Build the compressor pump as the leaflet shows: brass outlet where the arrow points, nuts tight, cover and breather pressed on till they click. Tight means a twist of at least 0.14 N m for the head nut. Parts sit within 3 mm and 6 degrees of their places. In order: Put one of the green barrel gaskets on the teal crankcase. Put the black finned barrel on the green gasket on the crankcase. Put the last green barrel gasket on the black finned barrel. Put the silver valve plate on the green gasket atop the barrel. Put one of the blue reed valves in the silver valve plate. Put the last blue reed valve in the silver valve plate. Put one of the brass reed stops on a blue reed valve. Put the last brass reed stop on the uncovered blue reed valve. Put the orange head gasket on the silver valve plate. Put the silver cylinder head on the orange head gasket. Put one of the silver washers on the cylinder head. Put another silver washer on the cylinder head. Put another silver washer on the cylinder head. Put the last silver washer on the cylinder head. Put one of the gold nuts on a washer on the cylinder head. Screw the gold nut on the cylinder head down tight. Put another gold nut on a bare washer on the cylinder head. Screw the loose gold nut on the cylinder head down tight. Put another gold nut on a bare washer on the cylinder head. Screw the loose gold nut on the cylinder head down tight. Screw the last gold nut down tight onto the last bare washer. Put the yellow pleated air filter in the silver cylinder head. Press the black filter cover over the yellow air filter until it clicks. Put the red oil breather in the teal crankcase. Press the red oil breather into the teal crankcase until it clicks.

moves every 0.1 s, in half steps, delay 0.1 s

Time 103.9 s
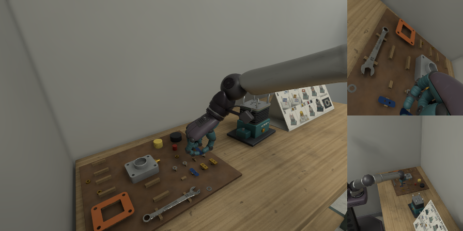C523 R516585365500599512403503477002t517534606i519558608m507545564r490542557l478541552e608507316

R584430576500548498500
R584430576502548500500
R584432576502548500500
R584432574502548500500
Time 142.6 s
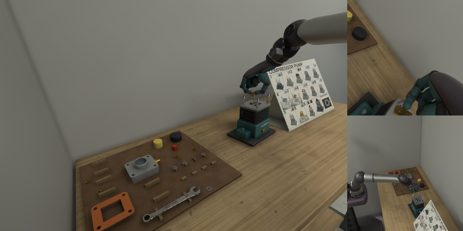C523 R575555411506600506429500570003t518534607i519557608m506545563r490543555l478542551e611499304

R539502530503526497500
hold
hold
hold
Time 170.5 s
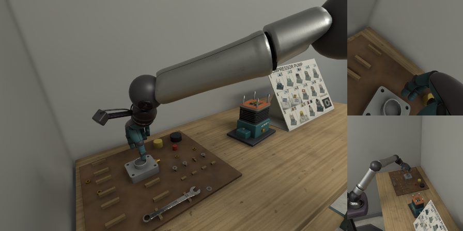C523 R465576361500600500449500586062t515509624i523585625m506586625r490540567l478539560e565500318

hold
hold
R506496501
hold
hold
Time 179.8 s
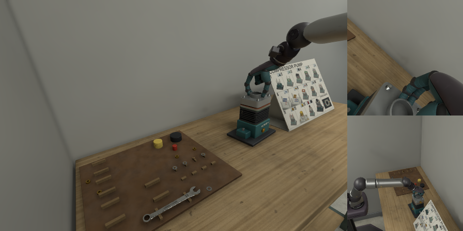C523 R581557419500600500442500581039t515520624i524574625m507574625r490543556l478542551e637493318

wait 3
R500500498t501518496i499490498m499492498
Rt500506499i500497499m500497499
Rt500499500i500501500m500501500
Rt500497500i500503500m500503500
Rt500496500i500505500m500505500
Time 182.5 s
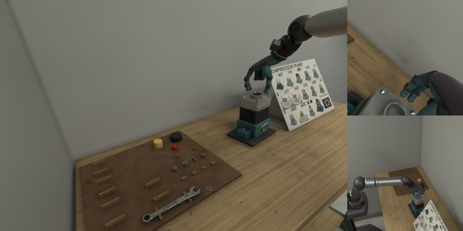C523 R581551419500600500442500581056t515511624i524583625m506583625r490540566l479539560e636492318

hold
Rt500497501i499503501m499495499
Rt500490501i497511501m499479489
Rt500483500i494518500m499466471
Rt500481498i493518497m500469456
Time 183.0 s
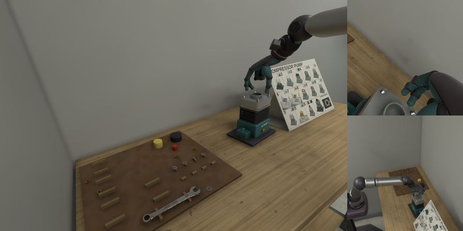C523 R581551419500600500442500581059t515505625i522591627m505567618r490540566l479539560e636492318

Rm501484463
Rt500493498i497504498m501496484
Rm501499494
Rm500500497
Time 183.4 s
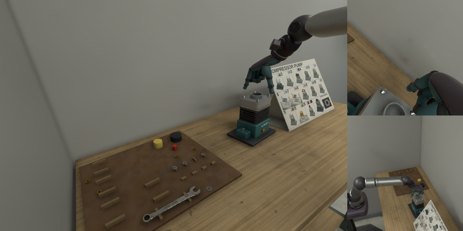C523 R581551419500600500442500581069t515488623i516601625m506543577r490540566l479539560e636492318

hold
R497500495t500508502i500496501
R475512481500514500500t500516501i500489501
R447526463500530500500t500516498i500491500e452466470
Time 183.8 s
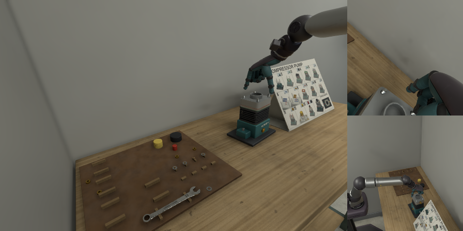C523 R581551419500600500442500581063t515492624i515597626m506544574r490540566l479539560e636492318

R421538448500542500500t500512494i500494498e425454459
R411542442502548500500t501511487i500494490e409456457
R411542442502548500500t501510486i501489483
R414540443502550500500t501512489i501490484
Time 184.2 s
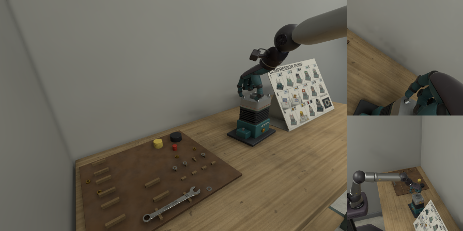C523 R568558411500600500462500593037t516511615i515584620m506544574r490540566l479539560e626486312

R414540443500550500500t501512494i501491491
R414540443500550500500t501508498i501490498
R414542443500550500500t500505499i500495500
R414542443500550500500t499500500i501495500
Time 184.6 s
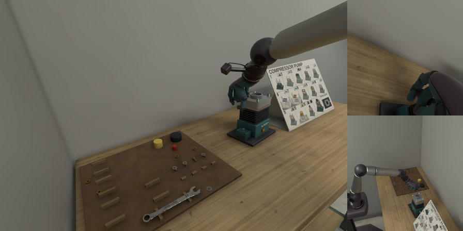C523 R553565402500600500490500600018t517524607i517571608m506544574r490540566l479539560e610482308

R414542443500550500500t500499500e429514522
R412542444502550500500t500501500i500497500e428520528
R412542444502550500500t501500500i500499500
R412544444500550500500t500503499i500496499m500500499r500500499l500500499
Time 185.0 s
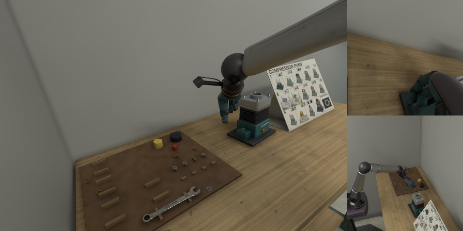C523 R536573391500600500523500597016t517525606i517568608m506543574r490540566l479539560e594485311

R414544443500550500500t500502500i500499500m500500501r499500500l501500500
R414544443500550500500t500504499i500496499m500500499r500500499l500500499
R416542443500550500500t500501500i500501500m500500501r500500501l500500501
R419540446500546500500
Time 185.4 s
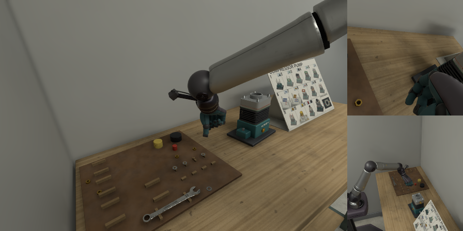C523 R523580383500600500547500588011t517528606i518565607m506543573r490540565l479539559e583489315

R442528462500534500500
R471516478
Rl500500499
hold
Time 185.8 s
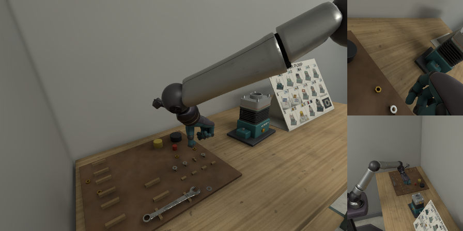C523 R514585377501600500563499578013t517527606i517567608m506543574r490540567l478539560e571496318

hold
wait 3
R505498503
hold
hold
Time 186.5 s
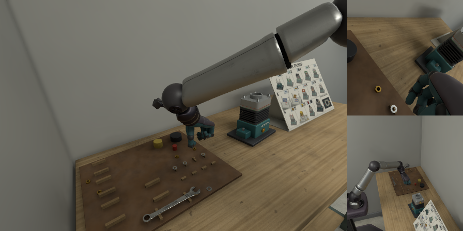C523 R514585377501600500563500578013t517527606i517567608m506543575r490540567l478539559e571496318

hold
hold
R514514507506500509500
R525530513512502518500e525488501
R537542518517502523500e531484499
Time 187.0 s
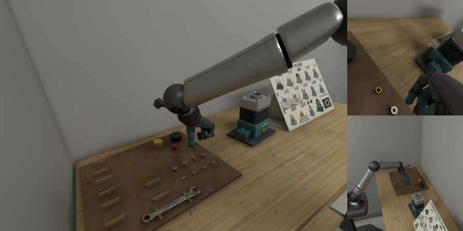C523 R514586378498600502563500578013t517527606i517567608m506543575r490540567l478539559e571496318

R536546517517502523500
R527544512514500517500
R518544506508500510500
R509540502
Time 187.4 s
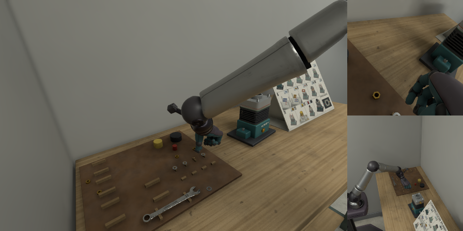C523 R519594381486598511563500577013t517527606i517567608m506543575r490540567l478539559e575494317

R504538499
R504532499
R504524499
hold
